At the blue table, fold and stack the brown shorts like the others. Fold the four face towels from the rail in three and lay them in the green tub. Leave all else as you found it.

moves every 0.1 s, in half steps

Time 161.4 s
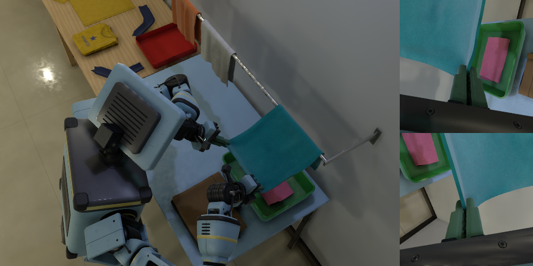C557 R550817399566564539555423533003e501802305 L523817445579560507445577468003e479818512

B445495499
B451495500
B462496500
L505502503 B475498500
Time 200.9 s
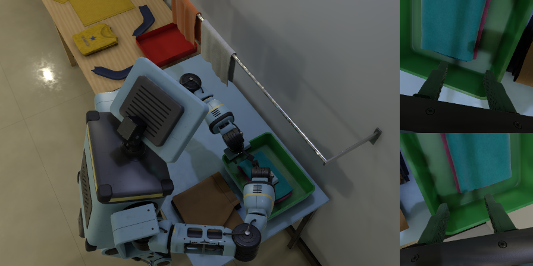C557 R572895433526595515582470548055e538824353 L548895476526595515418530452055e489837530

R498450501508500485500 L500450500510500485500
R498478501 L500478500
hold
hold
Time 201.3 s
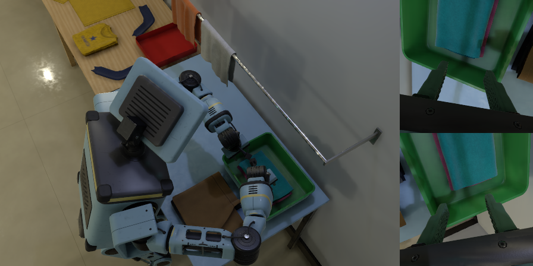C557 R572889433532593519580463547055e537820350 L547889476532593519420538453055e489834531

hold
B499501501
B497504502
B495508504
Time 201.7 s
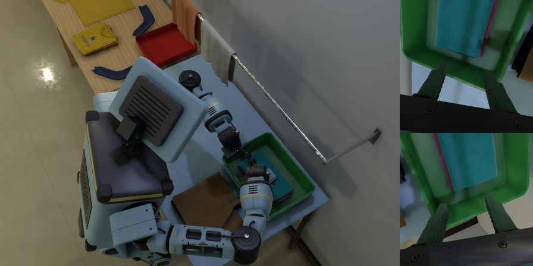C557 R572889434532593519580463547055e537820351 L547889476532593519420537453055e488834531

B492513507
B489517509
B487521511
B485524513
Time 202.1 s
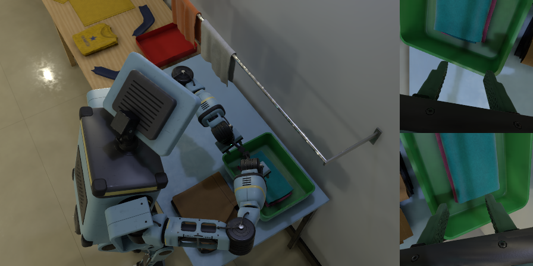C557 R565889444531593520579463550055e532820359 L539889485532593520421537451055e479834538

B483527515
B481530516
B479532517
B478534519
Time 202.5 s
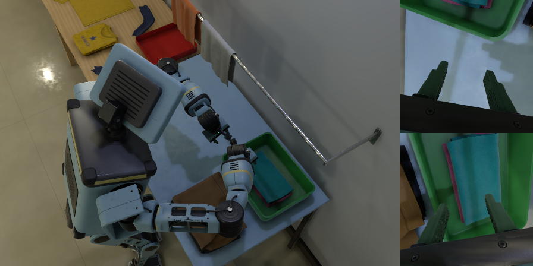C557 R552889461530593521576463553055e523820375 L524889501531593521424537447055e461834551

B477535520
B477536520
B476537520
B476537520
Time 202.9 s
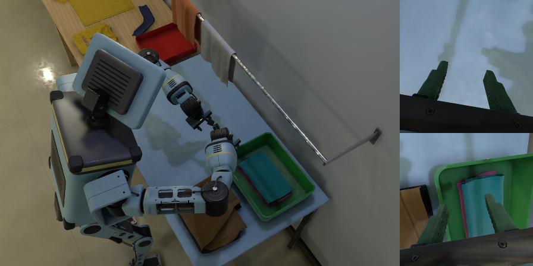C557 R535889481529593523573463558055e512820393 L505889519529593523427537443055e439834565

B477536519
B478535519
B479533518
B480531517
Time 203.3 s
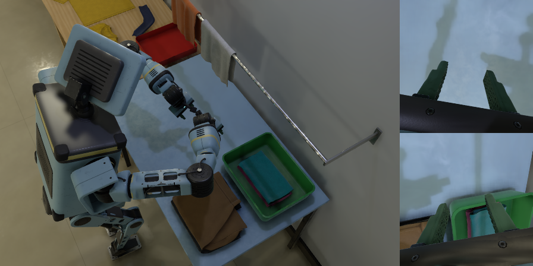C557 R517889499528593525569463562055e499820410 L485889536528593525431537438055e416834578

B481529516
B483526514
B485523512
B488519510
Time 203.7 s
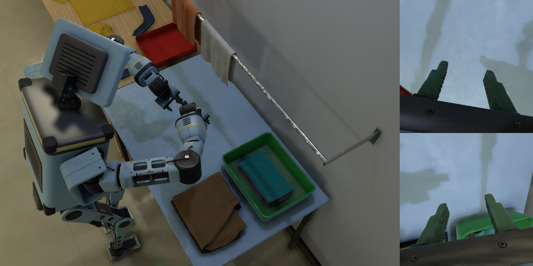C557 R503889512527593526566463565055e489820423 L469889547527593526434537435055e399834586

B491515509
B493511506
B496507504
hold
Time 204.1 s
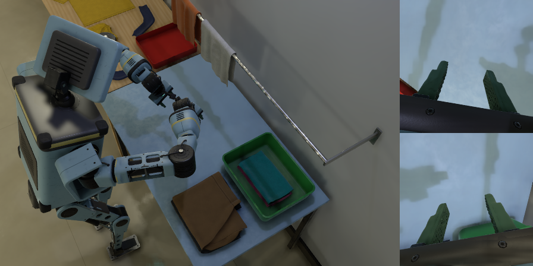C557 R496889518526593526565463566055e484820428 L462889552526593527435537434055e391834590

hold
hold
hold
hold
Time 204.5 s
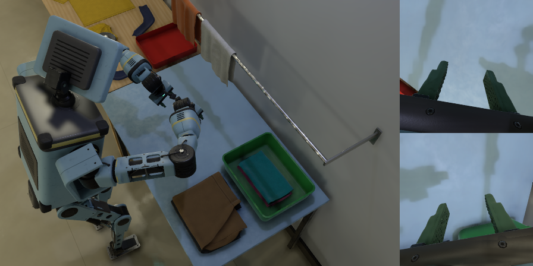C557 R497889518526593527565463566055e485820428 L462889552526593527435537434055e391834590

hold
hold
hold
R505494503509502489500 L509494508509502489500
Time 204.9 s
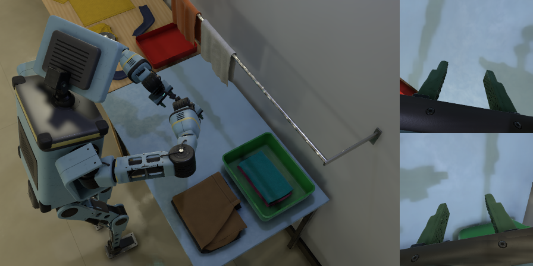C557 R497889518527592527565461566055e484820428 L462889553527592528435539434055e391834590

R510488507518506476500 L518488518518506476500
R511484509521508473500 L518486520521508473500
R511484509521508473500 L518484518521506473500
R510484507521506473500 L520484517519506474500
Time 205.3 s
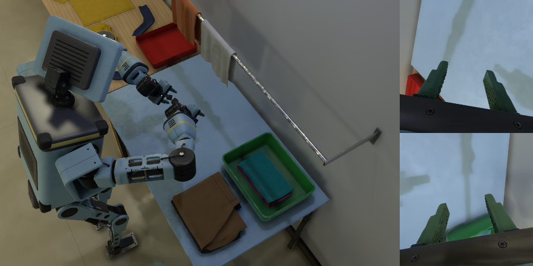C557 R499885520547579539558439555055e485821425 L466885557546579540442561446055e389833591

R510484507521506473500 L520484519519508474500
R510484507521506471500 L518484520521508471500
R509484508521506471500e500516500 L518484518521506473500e495500504
R509484508521508473500 L518484518521506473500e497498503
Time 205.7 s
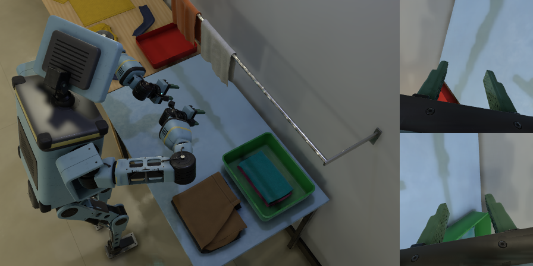C557 R501882522564560548545420540055e485825424 L470881561563561548455579460055e388833593

R510482507521508473503 L519482515521508473503
R508482506521506473500 L517484516521508473500
R508480506521506471500 L517482516521506471500
R508482506521506471500 L515482516521506473500
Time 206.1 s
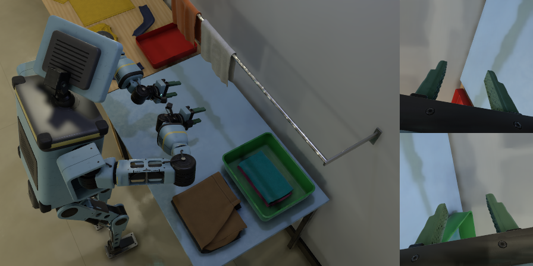C557 R503878523576538552529407524058e484831425 L474878564576537552471593476058e386835593

R508482506521508473500 L516482518521506473500
R507482504521508473500e494524516 L517482516521506473500e498506501
R507482504521506473500e495522518 L515482514519508474500e500504500
R506480505521506473500e493524519 L515480514519508472500e498506501
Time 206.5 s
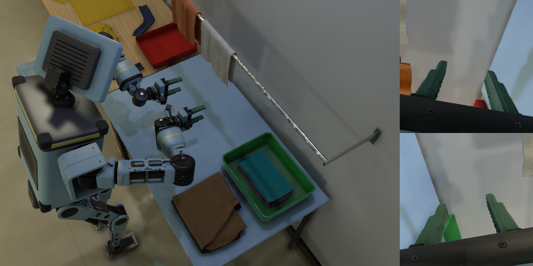C557 R505874524584515553512401509058e483837428 L477874568584516553488599490058e386836594

R505482503519506474500 L514484513519506474500
R502488501511504482500 L509488508512504484500
hold
L500498500502500499500
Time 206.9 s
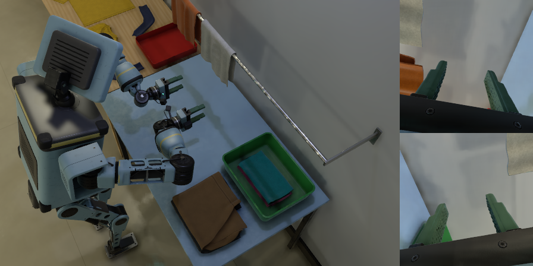C557 R505871524586500551500400500058e482840430 L479871569586500551500600500058e386838593

R500500500
R502500501502500499500 L502500501501500498500
R515494508509500487500 L513494509507500488500
R527486513514500475497 L525488516514500475497
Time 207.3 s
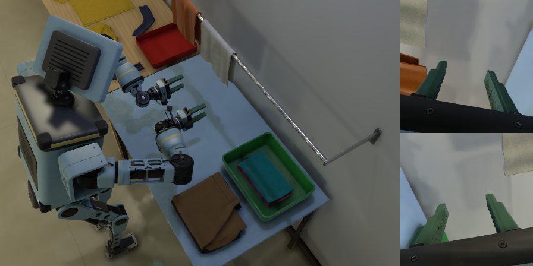C557 R507870526586492551493400496058e482841431 L481870571586492551507600504058e386839593

R530484516516500470500 L530486518518500470500
R530484516518500468497e491516532 L530484516518500470500e522520477
R527486515518500468500e487516535 L528484517518500468500e524518474
R527482515518500468500 L526484517518500468500e525522470
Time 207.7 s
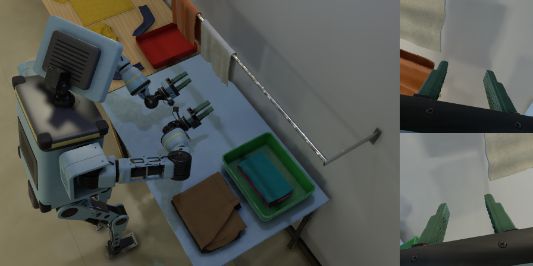C557 R514867529581465547470406482054e480845437 L487867575580465548530594518055e391844588

R527484515518500470500 L526486517518500470500
R527488515518500470500 L528486517518500470497
R527486515518500470500 L528486517518500470500
R525488514516500470497 L523486514516500470500
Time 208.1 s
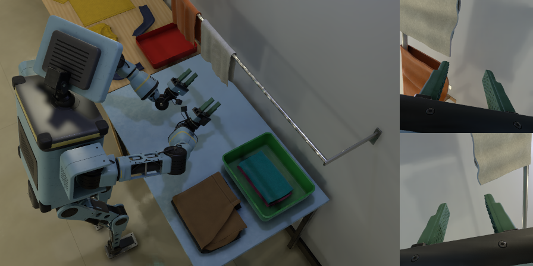C557 R520863533569440541449420470054e475851446 L493863578569440541551580531052e397850579

R512492507510500483500 L512492507510500483500
R502498501503500495500 L505496503503500495500
hold
L498500501
